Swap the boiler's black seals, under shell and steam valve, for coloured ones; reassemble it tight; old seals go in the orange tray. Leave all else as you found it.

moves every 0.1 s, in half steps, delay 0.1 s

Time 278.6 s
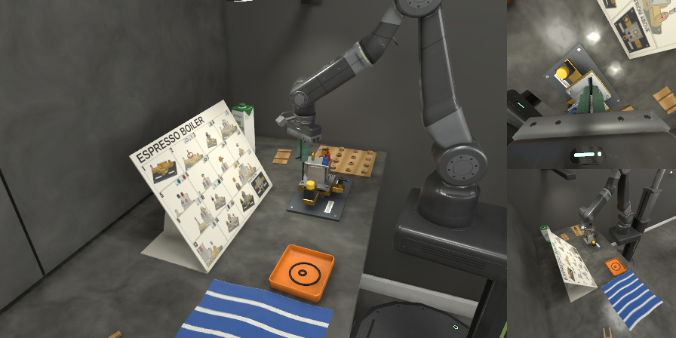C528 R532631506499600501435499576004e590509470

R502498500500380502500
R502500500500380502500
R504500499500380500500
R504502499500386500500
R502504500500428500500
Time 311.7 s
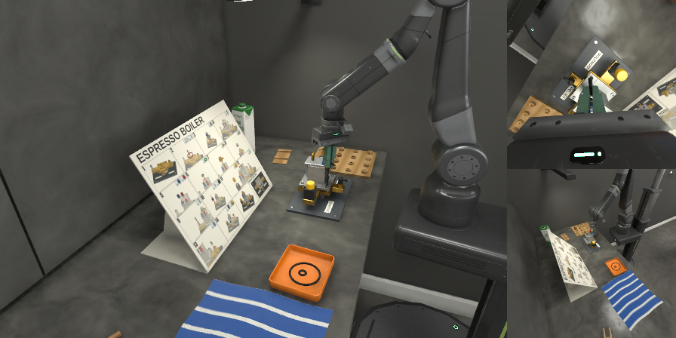C528 R552633498499600499402499482004e604505466

R500500500500610500500
R500500500500610500500
R500500500500610500500
R500500500500608500500
R500500502500608500500
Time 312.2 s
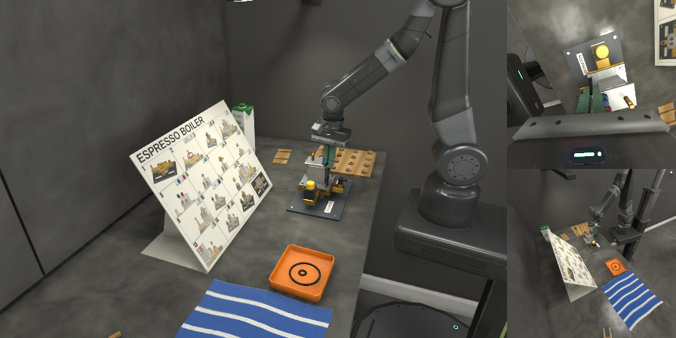C528 R552633498499600500426499567004e604505466

R500500502500610500500
R500500502500610500500
R500500502500610500500
R502500501500610500500
R502500501500610500500
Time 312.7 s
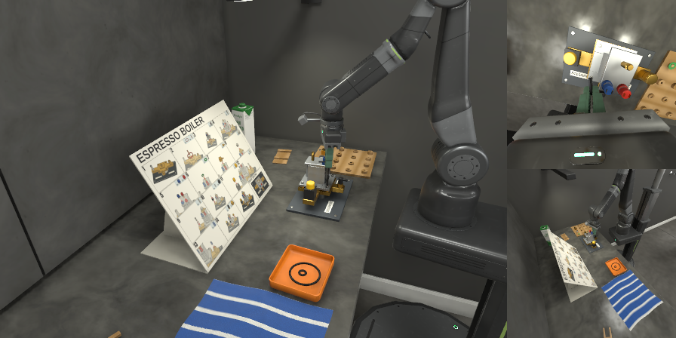C528 R551633498500600501517499599004e603505466

R502500501502610500500
R502500501501602498500
R502494501500564500500
R502488501500516500500
R502488500502460500500
